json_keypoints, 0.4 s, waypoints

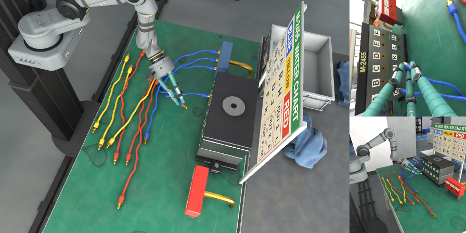R 655 -34 110, 66 -49 -58, -75 -52 -41, 21. Base. Camera 717 -647 1081, -6 48 -88, 97 23 6
{"arm": {"points": [576.1, 24.1, 179.4, 670.0, -23.7, 118.5, 639.4, -45.0, 101.8]}, "base": [0.0, 0.0, 0.000]}

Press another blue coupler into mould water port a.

{"arm": {"points": [574.2, 47.6, 221.0, 677.3, 41.8, 158.1, 663.9, 17.8, 145.6]}}
